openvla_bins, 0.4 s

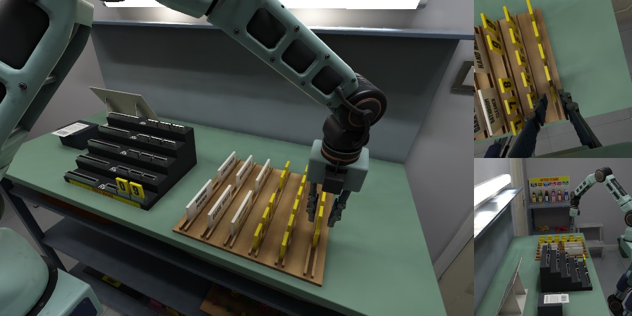R 192 128 539, 7 75 65, 92 20 -33, 30. Base. Camera 505, 1 -85 -53

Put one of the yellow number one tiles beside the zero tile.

128 134 131 128 128 128 55 128 128 128
